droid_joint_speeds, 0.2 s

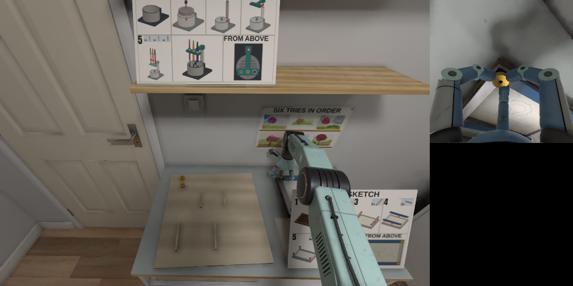R joints 10 75 31 1 68 73, 686 -127 36, 1 0 -100, 12 -99 0, 18, tips 0 -18 131, 14 8 131, -12 12 130. Torso joints 307. Base. Camera 55 210 771, 78 1 -63, 1 -100 0

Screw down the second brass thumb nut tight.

[0.01, 0.00, 0.01, 0.02, -0.01, 0.34, 0.98, 0.000, 0.000, 0.000, 0.000, 0.000, 0.000, 0.000, 0.000, 0.000, 0.000, 0.000, 0.000, 0.00]
